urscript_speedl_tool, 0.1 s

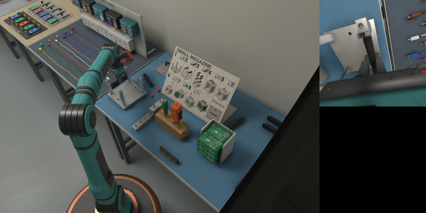R -336 1053 1124, 1 100 0, -66 0 75, 17. Base. Camera 1142, -6 76 65, 100 8 0

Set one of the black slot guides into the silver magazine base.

speedl(in_tool([0.002, 0.002, 0.099, 0.00, 0.00, 0.00]), a=5)
rq_move(255)
set_base([0.000, 0.000, 0.00])
